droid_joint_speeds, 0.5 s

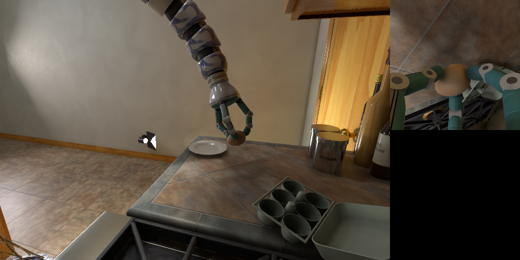R joints 38 38 -19 -15 -22 -15 91, 852 -560 115, 10 -49 -87, 19 -85 50, 36, tips 0 -25 147, 22 13 146, -24 14 146. Torso joints 724. Camera 482 -1030 318, 43 85 -31, 89 -45 -1

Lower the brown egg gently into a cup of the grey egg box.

[0.52, -0.04, -0.27, 0.09, -0.16, 0.02, 0.74, 0.85, 0.000, 0.000, 0.000, 0.000, 0.000, 0.000, 0.000, 0.000, 0.000, -0.001]
